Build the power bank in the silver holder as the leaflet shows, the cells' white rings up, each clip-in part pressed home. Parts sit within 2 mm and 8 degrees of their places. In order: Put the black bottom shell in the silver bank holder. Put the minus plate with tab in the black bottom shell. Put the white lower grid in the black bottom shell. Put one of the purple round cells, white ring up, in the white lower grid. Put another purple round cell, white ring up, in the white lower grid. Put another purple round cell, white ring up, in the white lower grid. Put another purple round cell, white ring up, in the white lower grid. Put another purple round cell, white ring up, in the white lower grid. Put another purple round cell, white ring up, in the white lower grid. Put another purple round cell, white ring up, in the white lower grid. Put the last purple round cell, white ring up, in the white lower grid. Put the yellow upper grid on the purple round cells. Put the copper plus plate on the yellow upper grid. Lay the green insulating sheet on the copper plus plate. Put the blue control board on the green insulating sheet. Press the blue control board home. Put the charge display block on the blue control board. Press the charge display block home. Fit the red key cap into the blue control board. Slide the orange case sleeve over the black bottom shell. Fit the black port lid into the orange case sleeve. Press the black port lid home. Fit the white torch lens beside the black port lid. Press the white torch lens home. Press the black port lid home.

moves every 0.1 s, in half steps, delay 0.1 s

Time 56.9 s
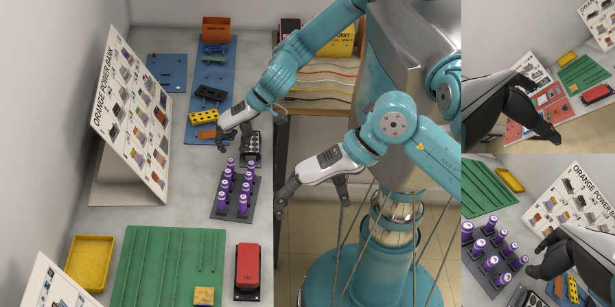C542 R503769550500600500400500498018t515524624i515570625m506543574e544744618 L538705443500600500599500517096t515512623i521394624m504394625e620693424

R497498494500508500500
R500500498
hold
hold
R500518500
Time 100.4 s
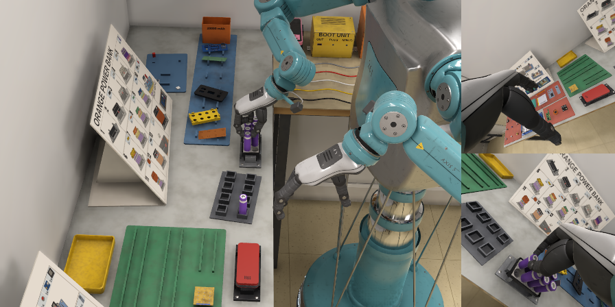C542 R513772569497600501400496502004t515535624i516562625m506544563e531721641 L538705443500600500599500517096t515512623i521394624m504394625e620693424

hold
hold
Rt502512497i502488497
R500502500t500504499i500496499
Rt500499500i500501500
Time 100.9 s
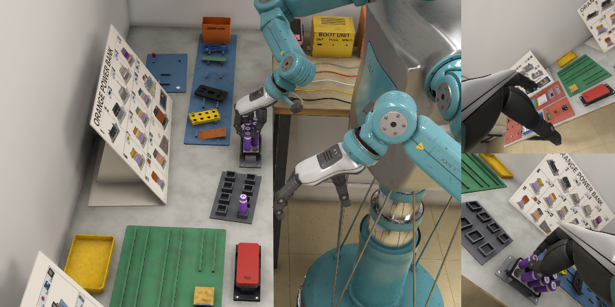C542 R513772569497600501400497502004t515534624i516562625m506544563e531721641 L538705443500600500599500517096t515512623i521394624m504394625e620693424

Rt500499500
Rt500498500i500502500
R500498500t500498500i500502500
R500486500t500496500i500504500
R500474498t500497500i500501500m500500501
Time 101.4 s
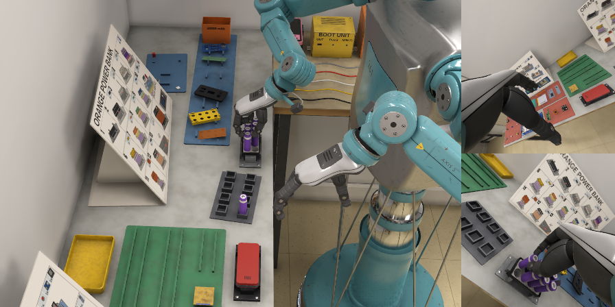C542 R513771569497600501400497502009t515531624i515566625m506544563e531721641 L538705443500600500599500517096t515512623i521394624m504394625e620693424

R498472490500496500500t500494500i500504500m500499505
R498474476500490500500t500495500i500502500m500498507e487482484
R496482450500478498500i500502500m500500505e483482470
R495492428500468498500m500500502e481488458
R495496416500464498500m500500502e482492450
